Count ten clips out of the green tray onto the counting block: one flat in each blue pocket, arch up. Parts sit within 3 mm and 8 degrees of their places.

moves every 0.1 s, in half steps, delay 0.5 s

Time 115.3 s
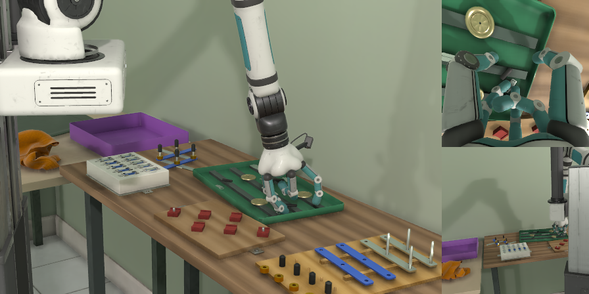C516 R538650638524597502478507403049t500441647i556482646m488483594r490514647l484494647e494495614

R494474500501498498500
R477466511500496500500
R453462523500494500500
R423466540497490501500
R402474553497486503500
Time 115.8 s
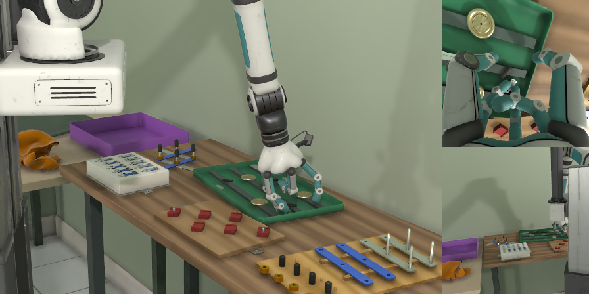C516 R538648638524597502478507403049t500441647i556482646m488483594r490514647l484494647e493493614

R390482562497484503500
R388488561497484503500
R386494560495482502500
R386494560497482501500
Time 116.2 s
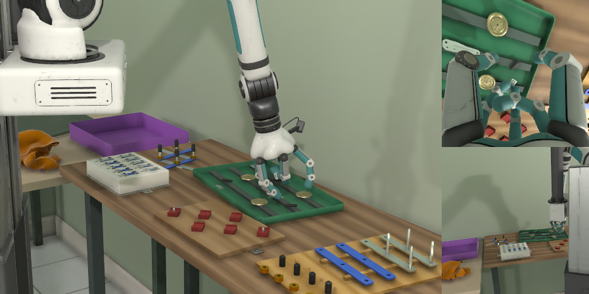C516 R529640643524597502483507402049t500441647i556482646m488483594r490514647l484494647e486485616

R386496560497482501500
R389498559499482502500
R389500559500482500500
R387500558500482500500
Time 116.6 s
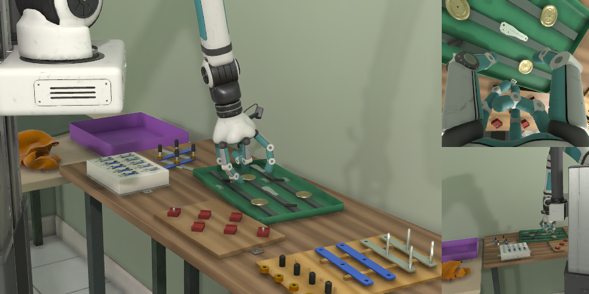C516 R506636657522598502495503400049t500441647i556482646m488483594r490514647l484494647e472481626

R386502560502482501500
R388504561504484501500
R389506559504484500500
R389506559504484500500
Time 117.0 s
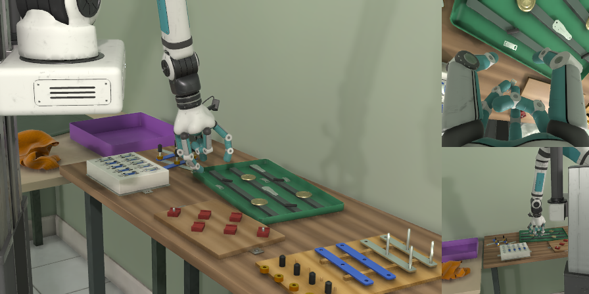C516 R485635669522598503507502400049t500441647i556482646m488483594r490514647l484494647e460480632

R389508559506486500500
R392510556506488502500
R411512546506490502500
R434514535
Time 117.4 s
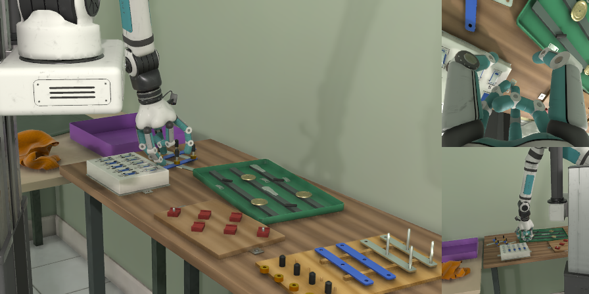C516 R458636684522597508521503402049t500441647i556482646m488483594r490514647l484494647e439482639

R463512520502496501500
R485510507
R497506501
hold
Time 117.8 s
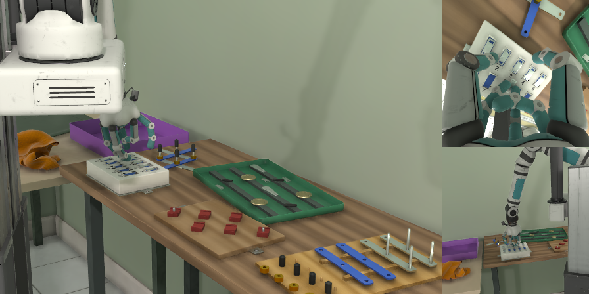C516 R436638696521597513529506405049t500441647i556482646m488483594r490514647l484494647e425486642

hold
R501502496
hold
hold
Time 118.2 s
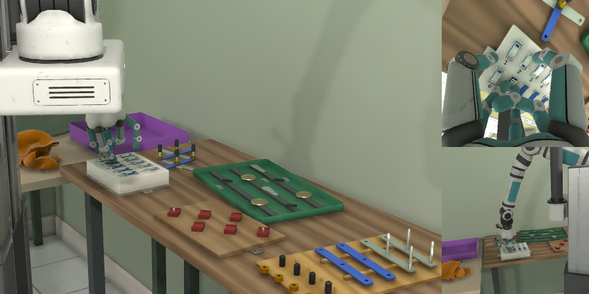C516 R431639699520597514531507405049t500441647i556482646m488483594r490514647l484494647e422489643

hold
hold
hold
R503502497
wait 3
R501504498502498501500
R500506500502494501500
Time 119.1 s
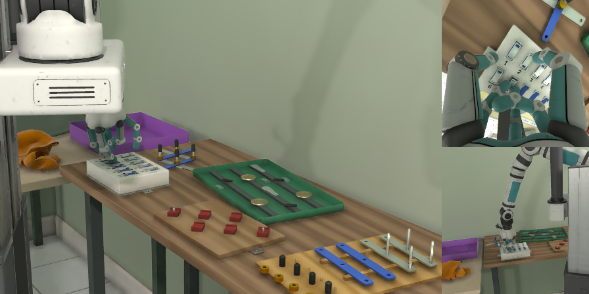C516 R431640699520597514531507405049t500441647i556482646m488483594r490514647l484494647e422489643

R501506498
R501506498
hold
hold
hold
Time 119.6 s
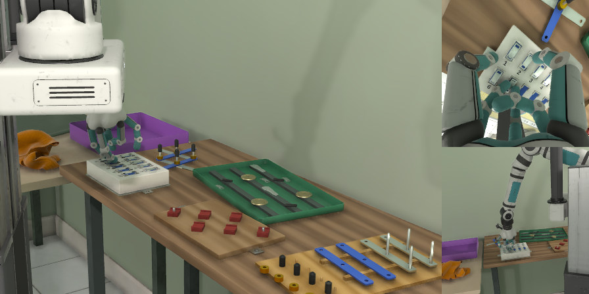C516 R431640699520597515532508406049t500441647i556482646m488483594r490514647l484494647e422489643

Rt500495500i503499500r499501500l499500500
hold
Rt500495500i503499500
Rt500495500i503499500r499502500l499499500
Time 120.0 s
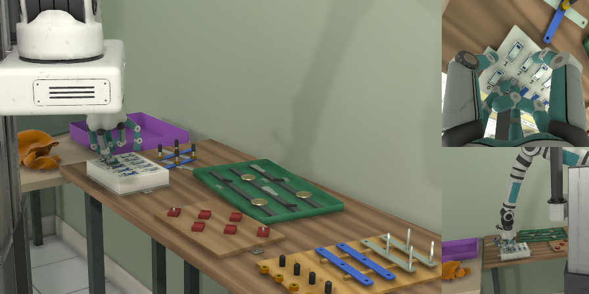C516 R431641700520597515534508406049t500441647i556482646m488483594r490514647l484494647e423490644

Rt500495500i503499500r499501500l498499500
Rt500495499i503499499
Rt500495499i504499499l499500500
Rt500495499
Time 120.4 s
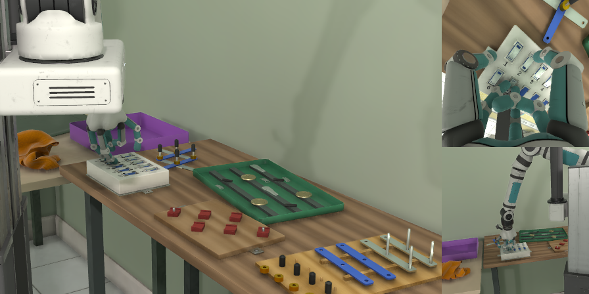C516 R431641700520597515534508406052t500436647i559481646m488483594r489515647l483494647e423490644

Rt500495499i503499499
Rt500495499i503499499
Rt500495499i503499499
Rt500495499i503499500
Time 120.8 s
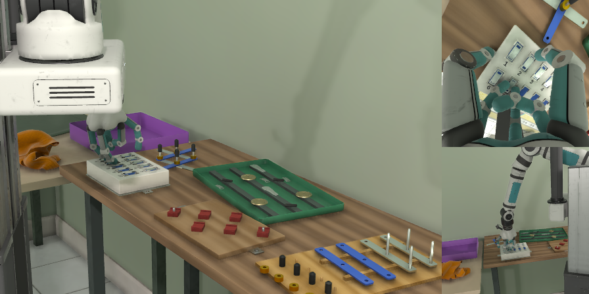C516 R431641700520597515534508406057t500430646i562480646m488483594r489516647l482493647e423490644

Rt500481494i514495497
R501494498t500482494i514495497
R502488494500498500500t500485495i514495496
R514480484503490499500t500491497i513496496
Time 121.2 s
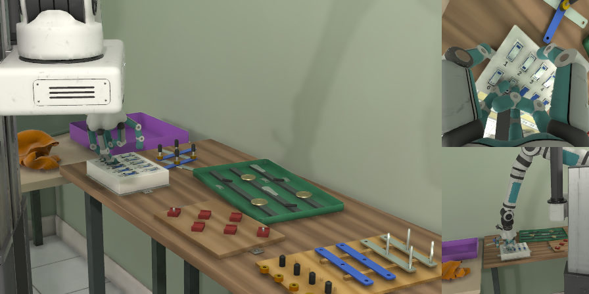C516 R431641700520597515534508406061t500424645i566479645m488483594r489516647l482493647e423490644

R531478473503480499500t500493498i510497497l499500500
R548482462504472500500t500493498i508498498
R560492454504468501500t500493498i506498499
R561500450502466505500t500493498i505498499
